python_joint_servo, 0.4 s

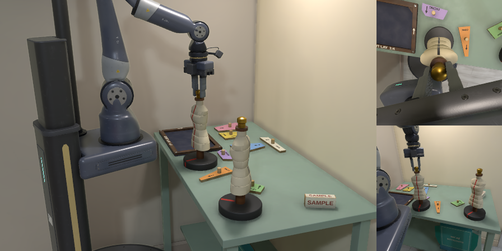R joints 25 4 109 0 66 147, 327 -123 282, 0 0 -100, 16 -99 0, 26. Torso joints 487. Base. Camera -508 -1314 638, 52 79 -31, 83 -56 -2
arm.servo_j([0.429, 0.078, 1.907, -0.002, 1.154, 2.558])
arm.gripper.move(0.026)
torso.move(0.487)
base.move(0.000, 0.000, 0.000)

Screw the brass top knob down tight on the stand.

arm.servo_j([0.429, 0.054, 1.884, 0.002, 1.203, 2.570])
arm.gripper.move(0.060)
